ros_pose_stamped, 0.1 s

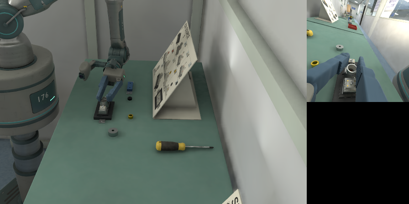R 385 72 892, 19 -92 -34, -98 -21 1, 24. Camera 1051 -894 1601, -35 77 -53, 90 43 3
pose: {position: {x: 0.3855, y: 0.0722, z: 0.8915}, orientation: {x: 0.637, y: -0.513, z: 0.445, w: 0.365}}
gripper: {position: 0.0236}

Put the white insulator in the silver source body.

pose: {position: {x: 0.3913, y: 0.0726, z: 0.9025}, orientation: {x: 0.643, y: -0.510, z: 0.446, w: 0.358}}
